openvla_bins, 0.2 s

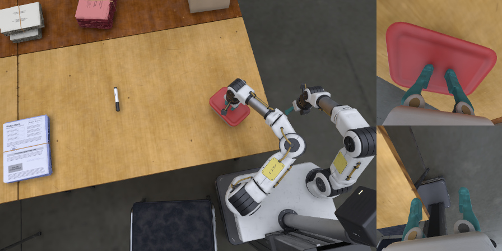R 519 -73 1243, 2 28 96, 98 -18 4, 72. L 204 -99 1249, 1 28 96, -67 -71 21, 23. Camera 1264, -2 -28 -96

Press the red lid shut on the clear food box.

128 128 128 128 128 128 255 127 126 107 127 128 128 225
